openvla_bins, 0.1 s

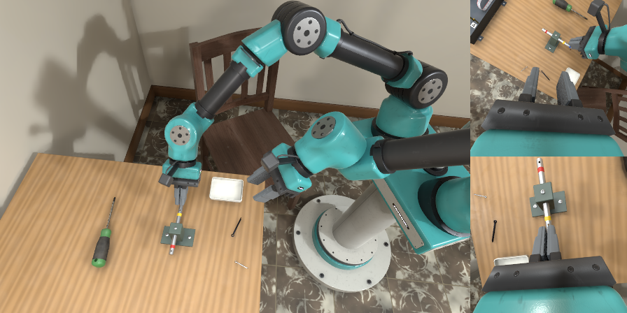R -149 115 799, -10 94 32, -99 -11 0, 2. L 52 69 629, -71 53 46, -27 -81 51, 34. Camera 824, 5 -55 -84

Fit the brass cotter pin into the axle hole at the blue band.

128 128 128 128 128 128 14 128 128 128 128 128 128 91
